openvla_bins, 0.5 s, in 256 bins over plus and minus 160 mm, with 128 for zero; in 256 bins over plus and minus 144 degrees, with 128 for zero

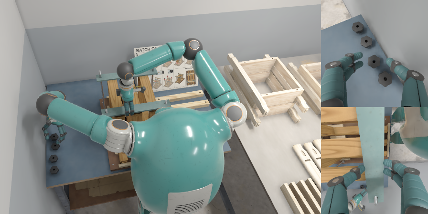R -152 7 1306, -4 65 75, 25 74 -63, 40, tips 0 -30 145, 12 27 146, -12 27 146. L -572 170 1483, -21 94 27, -96 -26 14, 53, tips 0 36 145, 12 -35 146, -12 -34 147. Base. Camera 1360, 7 -65 -76

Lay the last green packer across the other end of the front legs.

128 134 135 128 128 128 51 128 128 128 128 128 128 128 128 128 128 128 128 128 128 128 108 128 128 128 128 128 128 128 128 128 128 128 128
